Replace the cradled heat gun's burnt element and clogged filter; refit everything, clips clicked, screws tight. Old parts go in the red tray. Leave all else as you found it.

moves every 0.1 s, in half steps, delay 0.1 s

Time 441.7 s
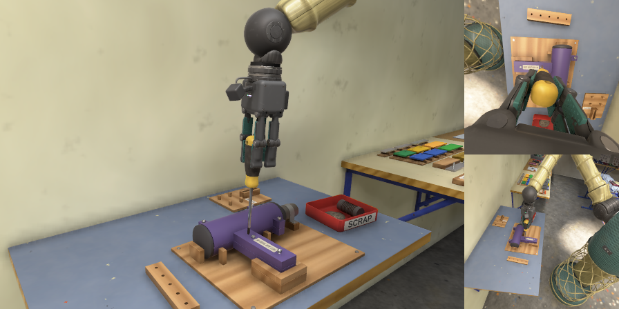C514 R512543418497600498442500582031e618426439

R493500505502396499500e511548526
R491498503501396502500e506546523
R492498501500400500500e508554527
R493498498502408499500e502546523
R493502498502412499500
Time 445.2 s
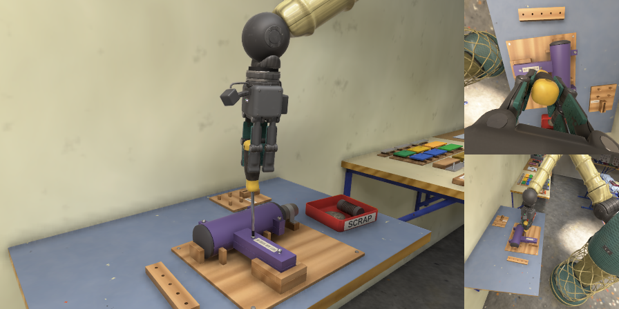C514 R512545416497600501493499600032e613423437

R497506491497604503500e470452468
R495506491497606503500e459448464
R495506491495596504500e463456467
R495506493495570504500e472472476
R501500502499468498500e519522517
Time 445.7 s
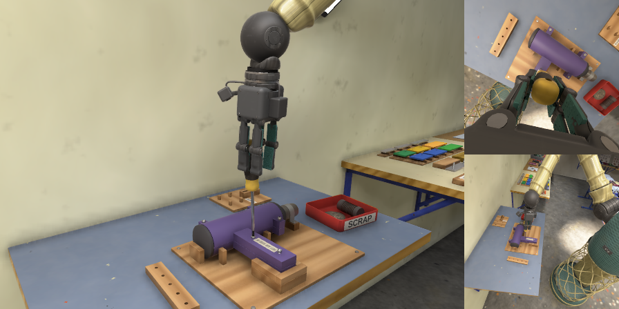C514 R511545415498600506568497573031e602408426

hold
hold
R502500499499498503500
R499500496
R502500493503506503500
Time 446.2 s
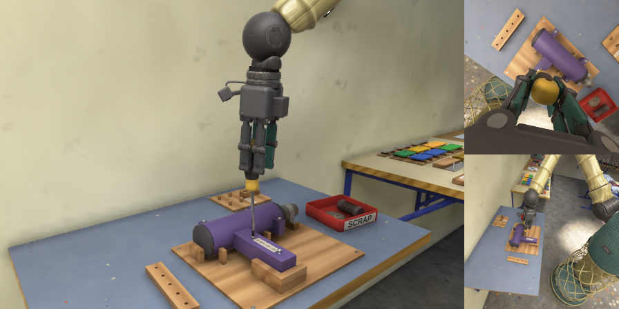C514 R512545415497600504549498587031e607413430

R513500489506516511500
R518494491505508513500
R512482498500484506500
R499470503499458496500e540522517
R487460507499436490500e530532523
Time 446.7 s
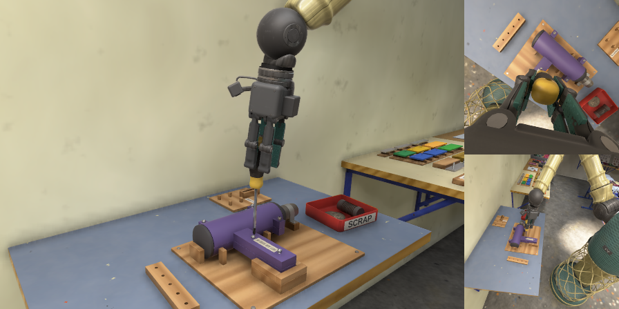C514 R514541414491599505541499591031e614412429

R485456505500422487500e520536527
R496460499501410491500e532546529
R508466493501400497500e549556531
R516476490498396501500e555566534
R517484489498394501500e548568534
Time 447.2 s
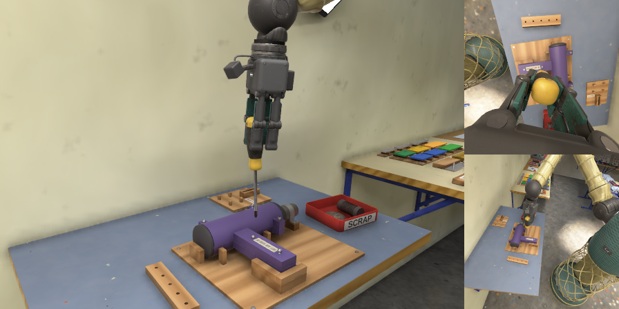C514 R514532414494600499458498591031e625425437

R516494486498394501500e539566531
R515498484498394501500e529562528
R515498482498394501500e517556524
R512500481497394499500e505544520
R510502480497394499500e493532515
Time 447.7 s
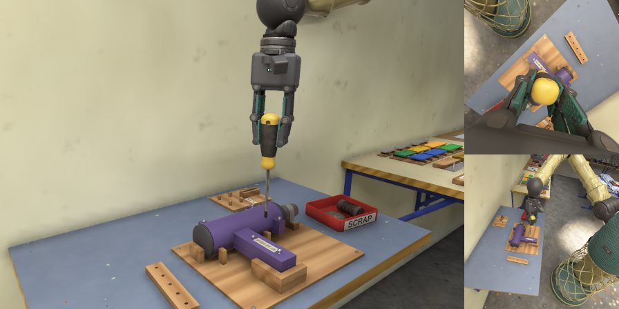C514 R518531410498600492401499515031e631441444

R507500478497392497500e485520512
R506498475497390497500e476510509
R503500473497386497500e470500506
R501500474499386498500e467494503
R500500477499396498500e471494502
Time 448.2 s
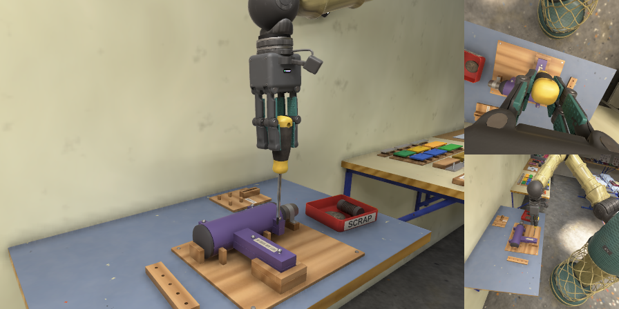C514 R520531404509599493436500423031e625443446

R501498480500412500500e477496500
R501498485500430500500e484498502
R499500492500450500500
R499504496499474498500
R499506498
